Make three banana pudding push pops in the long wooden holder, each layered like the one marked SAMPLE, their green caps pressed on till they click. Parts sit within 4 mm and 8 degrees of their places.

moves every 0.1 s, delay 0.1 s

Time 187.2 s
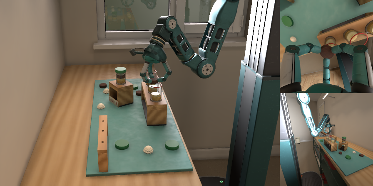C524 R518627563500600499572501569031t500476636i521512636m479512636e573620588

hold
hold
hold
R499505499
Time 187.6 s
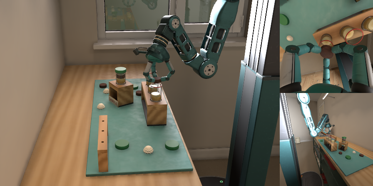C524 R519627564500600500573500569031t500476636i521512636m479512636e573620588

R498510499
R499512500501500500500i497497498m504497498
R500510500t500502499i497497498m503498498
R500506500t500501500i499499500m501499500
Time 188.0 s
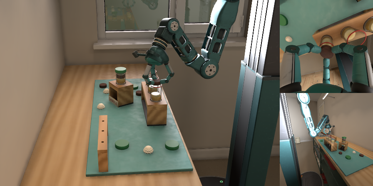C524 R519631564500600501573499569031t500476636i521512636m479512636e576620589

Rt500499500i501500500m499500500
Rt500498500i501501500m499501500
Rt500498500i502501500m498501500
Rt500497500i502501500m498501500
